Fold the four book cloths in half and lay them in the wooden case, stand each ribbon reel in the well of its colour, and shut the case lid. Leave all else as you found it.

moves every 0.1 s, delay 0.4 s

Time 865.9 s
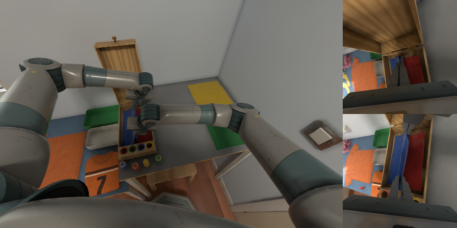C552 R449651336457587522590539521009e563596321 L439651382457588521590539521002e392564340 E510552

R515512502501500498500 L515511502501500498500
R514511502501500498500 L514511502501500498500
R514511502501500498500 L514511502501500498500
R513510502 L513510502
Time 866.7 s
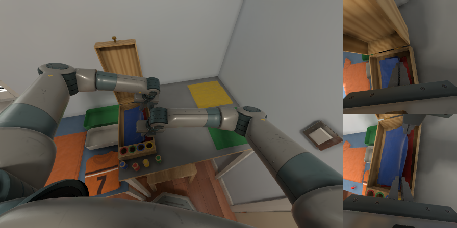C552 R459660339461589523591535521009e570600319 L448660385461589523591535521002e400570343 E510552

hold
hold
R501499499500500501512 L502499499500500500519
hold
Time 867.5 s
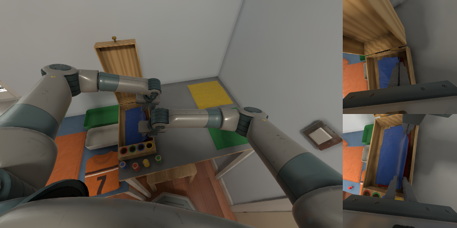C552 R460661339461590522592534521021e571600318 L449661385462590523592534521017e400571343 E510552

R502497499 L501497499
R503495499e502494503 L502494499
R504492500 L503491499
R505489500 L505488499
R506486500 L506486500
R506484500 L506483500
R506482500 L507482500
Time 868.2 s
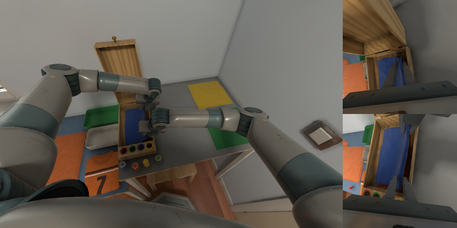C552 R460661339461589522591535521021e571599318 L450661385462590523592534521021e400571343 E510552

R507480500501500499500 L508480500
R510478500501500498500 L510478500500500498500
R514476500501500496500 L513476501501500497500
R517474500501500495503 L516473501501500495503
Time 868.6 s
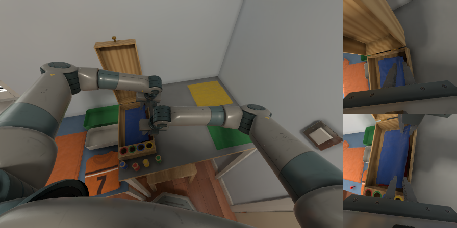C552 R462656339461589522591535521021e573596320 L451657385462590523592534521021e401568344 E510552

R520473500501500493500 L520473500501500493500
R523474500501499491506e504470511 L523473499501499492505
R526476499500499489500 L526476498500499490500
R530478497500499488506 L530477497500499488506
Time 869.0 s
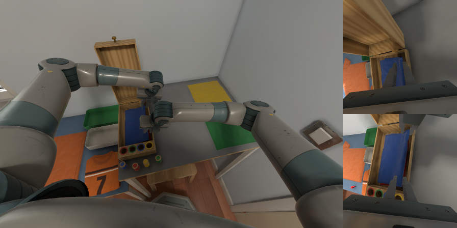C552 R464651340463590523592533522021e574593321 L454651386463590523592532521021e401566344 E510552

R534479495499499487500 L533479496500499487500
R535481495499499487500 L535481495500500487500
R527486496 L527486495500500491500
R516492496500500494500
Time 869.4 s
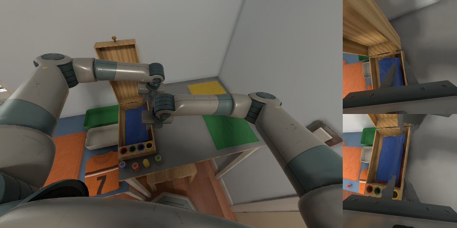C552 R471643340470592524594525522029e575584324 L460643386470593524594524522029e401562345 E510552

hold
hold
hold
hold
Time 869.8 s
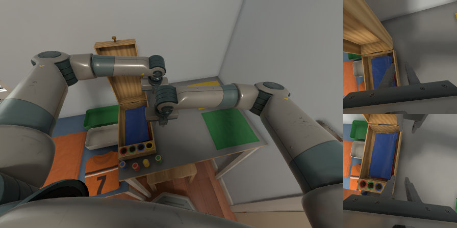C552 R481637339482596523596513523035e577576327 L470637385483596523597512523035e401561345 E510552

hold
hold
Re501515496
Re499532491
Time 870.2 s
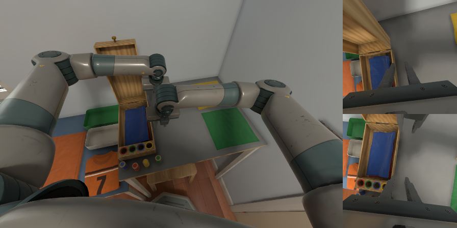C552 R482636339484596523597510523035e577575327 L471637385484596523597510523035e401561345 E510552

R501500499e496546486
Re493551483
Re490552481
Re487551480
Re485549479
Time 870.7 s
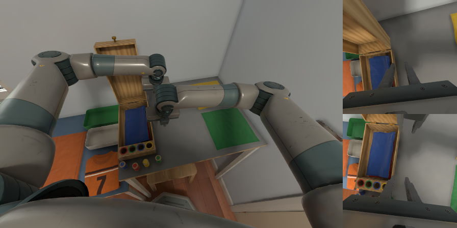C552 R482636339484596523597510523035e577578326 L471637385484596523597510523035e401561345 E510552

Re482547477
Re480545476
Re478543475
Re481533480
